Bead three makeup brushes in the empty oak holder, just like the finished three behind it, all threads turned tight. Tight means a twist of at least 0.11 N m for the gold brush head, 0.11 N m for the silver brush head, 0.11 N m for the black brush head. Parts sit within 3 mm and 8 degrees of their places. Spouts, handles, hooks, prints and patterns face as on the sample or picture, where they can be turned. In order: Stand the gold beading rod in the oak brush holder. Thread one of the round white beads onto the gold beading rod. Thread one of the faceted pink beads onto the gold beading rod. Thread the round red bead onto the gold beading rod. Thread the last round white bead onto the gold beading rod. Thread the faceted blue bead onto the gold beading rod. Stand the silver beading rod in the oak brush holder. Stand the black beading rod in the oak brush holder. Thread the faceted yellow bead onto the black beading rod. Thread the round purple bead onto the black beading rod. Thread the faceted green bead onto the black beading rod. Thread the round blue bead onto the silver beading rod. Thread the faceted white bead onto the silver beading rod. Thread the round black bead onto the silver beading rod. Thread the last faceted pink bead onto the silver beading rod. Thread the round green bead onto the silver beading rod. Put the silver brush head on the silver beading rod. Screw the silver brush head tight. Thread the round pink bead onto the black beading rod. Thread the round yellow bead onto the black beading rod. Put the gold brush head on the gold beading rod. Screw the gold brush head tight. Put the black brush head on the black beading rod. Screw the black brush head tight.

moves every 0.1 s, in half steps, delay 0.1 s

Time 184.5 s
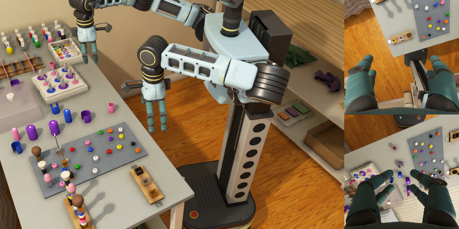C543 R427686530500600500521500402032t519477631i519525631m481525631r481475631e475650587 L490680445501600501478500598112t519566631i519434631m481434631r481566631e562630420

Rt500509498i500485496m500485496r500515496
Rt500503500i500496499m500496499r500504499
Rt500499501i500501501m500501501r500499501 B500499502
Rt500496501i500505502m500505502r500495502 B499498506
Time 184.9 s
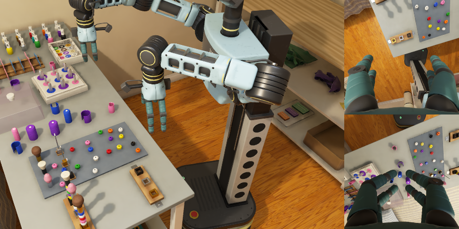C543 R427686530500600500521500402018t519483630i519516629m481516629r481484629e475650587 L490680445501600501478500598112t519566631i519434631m481434631r481566631e562630420

B499495514
B498493521
B497490529
B497487535
